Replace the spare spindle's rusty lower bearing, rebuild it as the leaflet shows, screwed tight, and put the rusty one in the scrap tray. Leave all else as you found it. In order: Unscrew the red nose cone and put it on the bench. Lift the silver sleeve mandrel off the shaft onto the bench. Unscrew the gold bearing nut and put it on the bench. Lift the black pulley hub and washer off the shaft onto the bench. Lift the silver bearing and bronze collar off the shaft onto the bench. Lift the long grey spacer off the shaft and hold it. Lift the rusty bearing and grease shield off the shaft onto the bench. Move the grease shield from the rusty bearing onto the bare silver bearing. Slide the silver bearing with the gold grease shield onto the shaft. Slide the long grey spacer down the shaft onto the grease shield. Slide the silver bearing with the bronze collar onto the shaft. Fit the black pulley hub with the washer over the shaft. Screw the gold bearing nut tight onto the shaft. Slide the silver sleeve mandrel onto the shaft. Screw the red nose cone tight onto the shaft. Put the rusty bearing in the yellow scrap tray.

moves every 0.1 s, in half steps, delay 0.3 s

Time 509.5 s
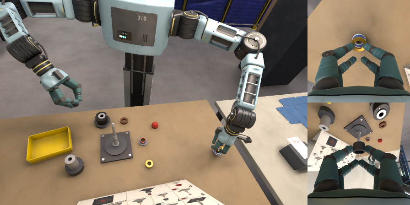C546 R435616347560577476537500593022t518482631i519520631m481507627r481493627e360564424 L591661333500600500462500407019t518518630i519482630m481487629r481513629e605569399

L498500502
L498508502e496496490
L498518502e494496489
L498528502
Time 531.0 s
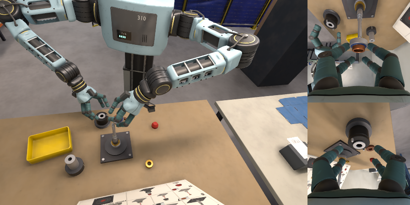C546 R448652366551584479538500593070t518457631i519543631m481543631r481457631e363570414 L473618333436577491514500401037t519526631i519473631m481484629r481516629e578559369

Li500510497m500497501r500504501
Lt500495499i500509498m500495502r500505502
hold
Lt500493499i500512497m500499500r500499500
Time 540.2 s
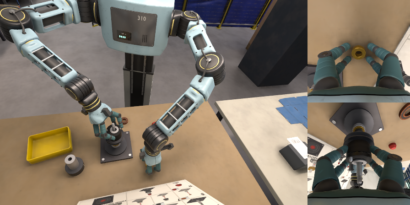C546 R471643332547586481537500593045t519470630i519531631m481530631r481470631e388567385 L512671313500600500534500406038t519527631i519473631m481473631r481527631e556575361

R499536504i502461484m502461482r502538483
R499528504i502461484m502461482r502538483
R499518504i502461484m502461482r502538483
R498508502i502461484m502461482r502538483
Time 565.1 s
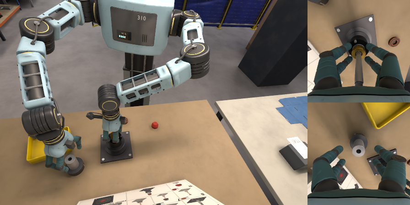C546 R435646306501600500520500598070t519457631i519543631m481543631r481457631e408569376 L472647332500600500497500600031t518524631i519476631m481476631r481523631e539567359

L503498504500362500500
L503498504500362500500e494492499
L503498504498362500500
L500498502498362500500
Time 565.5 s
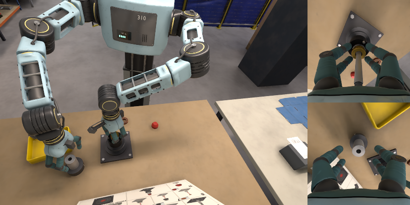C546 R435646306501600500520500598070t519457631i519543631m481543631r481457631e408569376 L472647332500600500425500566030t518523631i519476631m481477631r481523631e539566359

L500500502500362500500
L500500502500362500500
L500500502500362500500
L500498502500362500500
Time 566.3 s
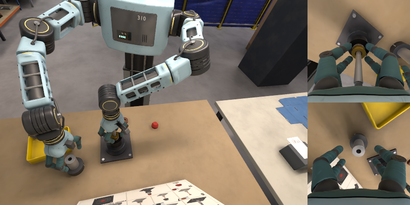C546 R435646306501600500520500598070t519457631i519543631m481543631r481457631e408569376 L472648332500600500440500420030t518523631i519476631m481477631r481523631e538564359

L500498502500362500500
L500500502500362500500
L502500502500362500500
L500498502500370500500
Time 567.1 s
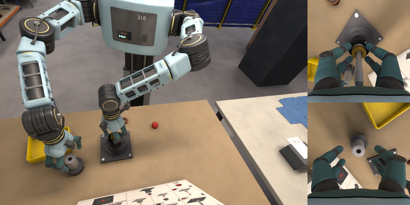C546 R435646306501600500520500598070t519457631i519543631m481543631r481457631e408569376 L472648332500600500585500447030t518523631i519476631m481477631r481523631e536560359

hold
L501498504t500495500i500506500m500505500r500494500
Lt500489500i500512500m500512500r500488500
Lt500489500i500512500
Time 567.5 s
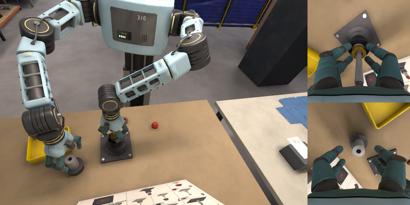C546 R435646307501600500520500598070t519457631i519543631m481543631r481457631e408569376 L472648332500600500594500466030t518523631i519476631m481477631r481523631e536560359

Lt500498499i500504499m500504499r500496499
Lt500495497i500508496m500508496r500491496
Lt500491495i500514493m500514493r500484492
L500498502500508500500t500490496i500515493m500515493r500483492
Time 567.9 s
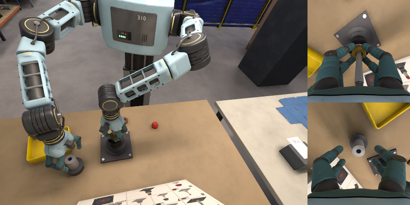C546 R435646306500600500520500598070t519457631i519543631m481543631r481457631e408569376 L472647332500600500594500466013t518514631i519485631m481486631r481515632e536560359

L500498502500546500500m500514494
L503496504500590500500t500491497r500485494
L503496504500624500500
L503498504500636500500i500514494
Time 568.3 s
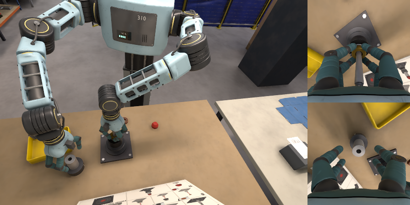C546 R435646306500600500520500598070t519457631i519543631m481543631r481457631e408569376 L472648332500600500593500463009t519513629i519487630m481488629r481513630e536560359

L501498504500640500500
L501498504500640500500
L501498504500640500500
L500498502500640500500
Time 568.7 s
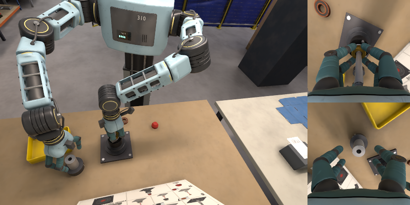C546 R434646306501600500520500598070t519457631i519543631m481543631r481457631e408569376 L472648332500600500547500412008t519512629i519488630m481488629r481512630e537561359

L502498502500640500500e500508500
L500498502500640500500
L500498502500640502500
L500498502500640502500
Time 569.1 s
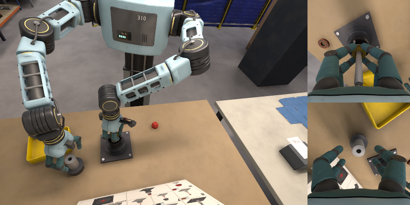C546 R435646306500600500520500598070t519457631i519543631m481543631r481457631e408569376 L472648332500600500466500406008t519512629i519488630m481489629r481512630e538564359

L500498502500640502500
L500498502498640500500
L500498502498640500500
L500498502500640500500
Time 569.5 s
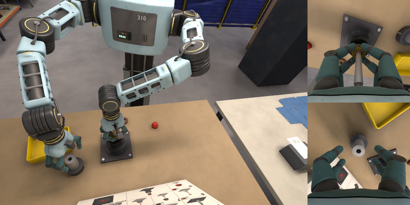C546 R435646306500600500520500598070t519457631i519543631m481543631r481457631e408569376 L472648332500600500408500462008t519512629i519487630m481488630r481512630e538565359

L500498502500640500500
L500498502500640500500e498502500
L500498502500640500500
L500498502500640500500
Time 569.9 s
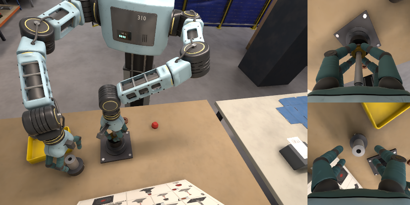C546 R435646307500600500520500598070t519457631i519543631m481543631r481457631e408569376 L472648332500600500410500543008t519512629i519487630m481488630r481512630e539566359

L500498502500640500500
L500496502500640500500
L501496504500640500500
L501498504500640500500
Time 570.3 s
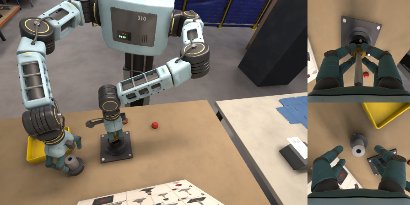C546 R435646307500600500520500598070t519457631i519543631m481543631r481457631e408569376 L472648332500600500471500596008t519512629i519487630m481488630r481512630e539567359

L501498504500640500500
L501496504500632500500
L501496504500594500500
hold
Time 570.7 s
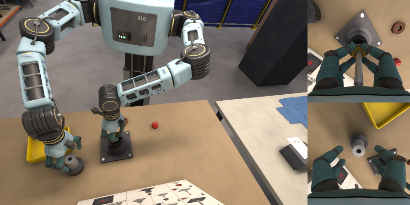C546 R435646306500600500520500598070t519457631i519543631m481543631r481457631e408569376 L472648332500600500551500586008t519512629i519487630m481488630r481512630e540568359

L501496504500516500500
Lt499493497i501514494m501513494r501486493
Li501514494m501513494r501486493
Lt499495498i501511496m501510496r501489495
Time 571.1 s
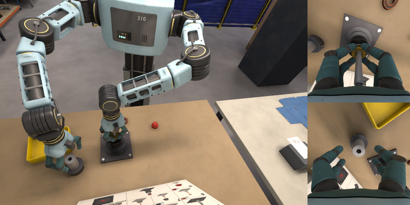C546 R435646306500600500520500598070t519457631i519543631m481543631r481457631e408569376 L472648332500600500587500549008t519512629i519487630m481488630r481512630e540568359

L501496504500496500500t500498500i500504499m500503499r500496499
L501496504500494500500t500501500i500499500m500499500r500501500
L501498504500492500500t500503500i500497500m500497500r500503500
L501498504500484500500t500505500i500495500m500496500r500505500
L500498502500448500500t500509500i500491500m500491500r500510500e496496501
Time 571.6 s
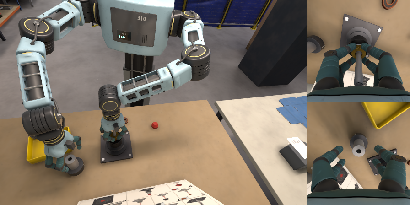C546 R435646306500600500520500598070t519457631i519543631m481543631r481457631e408569376 L472648332500600500587500549009t519512630i519487630m481488630r481512630e540568359

L500498502500406500500i500491500m500490500r500511500
L500500502500376500500t500505501i500495501r500507501
L500500502500364500500m500497501r500502501
L502500502500362500500m500500501
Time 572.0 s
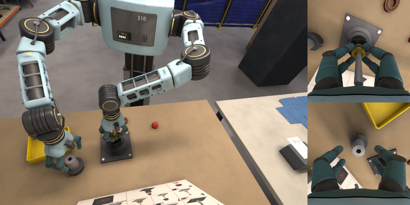C546 R435646307500600500520500598070t519457631i519543631m481543631r481457631e408569376 L472648333500600500581500559020t519518630i519482630m481483630r481517630e540568359

L502498502500360500500r500499500
L503500504500360500500m500501500e498494500
L503500504500360500500
L500500502500362500500
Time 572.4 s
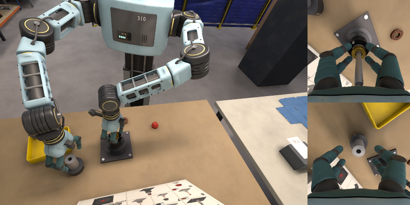C546 R434646307501600500520500598070t519457631i519543631m481543631r481457631e408569376 L472648332500600500517500598030t519523631i519477631m481476631r481524631e540567359

L500498502500362500500
L500498502500362500500
L502498502500360498500
L502500502500360498500
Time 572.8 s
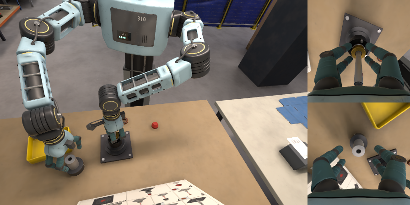C546 R435646307501600500520500598070t519457631i519543631m481543631r481457631e408569376 L472648333500600501439499579030t519523631i519477631m481477631r481523631e539566359

L500500502500360498500
L501500504498362500500e492492499
L501498504498362500500
L501498504500362500500
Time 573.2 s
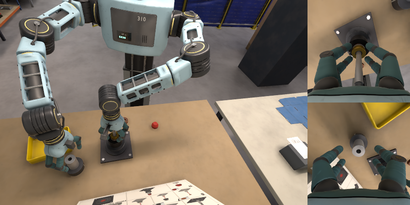C546 R435646306501600500520500598070t519457631i519543631m481543631r481457631e408569376 L472648332500600500400500508030t519523631i519477631m481477631r481523631e539566359

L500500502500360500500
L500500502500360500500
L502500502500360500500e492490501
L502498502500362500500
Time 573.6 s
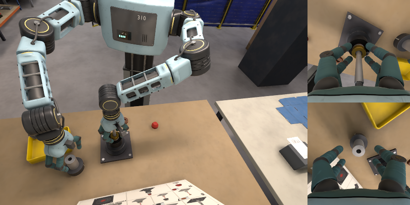C546 R435646306501600500520500598070t519457631i519543631m481543631r481457631e408569376 L472648333500600500426500432030t519523631i519477631m481477631r481523631e539564359

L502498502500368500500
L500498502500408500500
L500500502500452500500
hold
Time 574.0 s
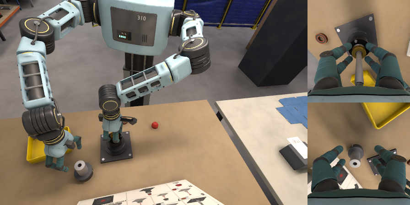C546 R435646307500600500520500598070t519457631i519543631m481543631r481457631e408569376 L472648333500600500501500400030t519523631i519477631m481477631r481523631e538562359

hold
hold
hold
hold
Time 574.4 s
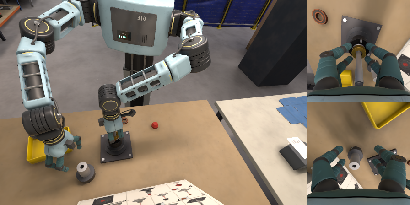C546 R435646307501600500520500598070t519457631i519543631m481543631r481457631e408569376 L472648332500600500541500409030t519523631i519477631m481477631r481523631e537561359

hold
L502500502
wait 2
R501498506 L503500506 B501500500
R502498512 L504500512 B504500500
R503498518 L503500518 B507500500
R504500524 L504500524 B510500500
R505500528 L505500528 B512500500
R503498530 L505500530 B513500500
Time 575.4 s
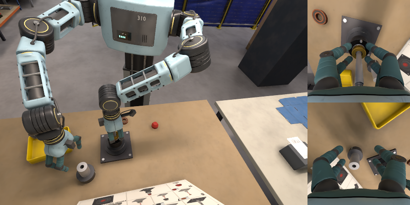C546 R434646307500600500520500598070t519457631i519543631m481543631r481457631e407569375 L472648333500600500540500409030t519523631i519477631m481477631r481523631e537561359

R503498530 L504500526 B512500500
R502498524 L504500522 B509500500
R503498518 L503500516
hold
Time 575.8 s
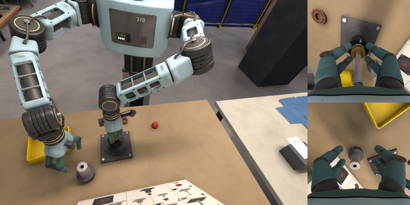C546 R435646306500600499520501598070t519457631i519543631m481543631r481457631e402567372 L472648332500600500540500409030t519523631i519477631m481477631r481523631e538560354

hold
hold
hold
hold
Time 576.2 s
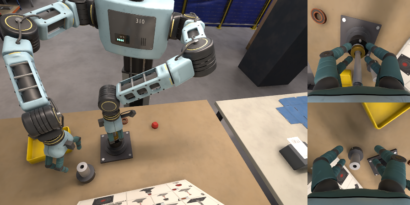C546 R434646306500600500520500598070t519457631i519543631m481543631r481457631e399566371 L472648332500600500541500409030t519523631i519477631m481477631r481523631e539559352

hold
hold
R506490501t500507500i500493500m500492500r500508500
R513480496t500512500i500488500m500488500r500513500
